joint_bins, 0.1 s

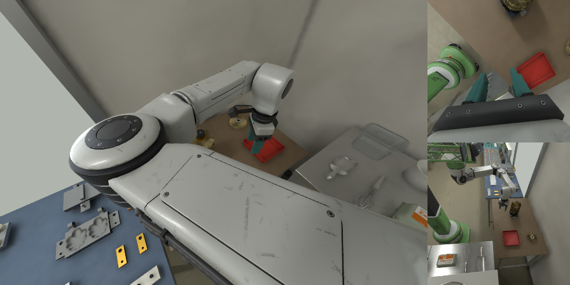R joints -37 85 94 110 -84 -88 44, 713 -134 255, 0 0 -100, 88 -47 0, 50. Torso joints 582. Base. Head -31 50. Camera 508 155 649, 55 -33 -77, -52 -86 0

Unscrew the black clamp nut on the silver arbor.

124 130 127 116 125 129 159 135 126 128 128 128 128 128
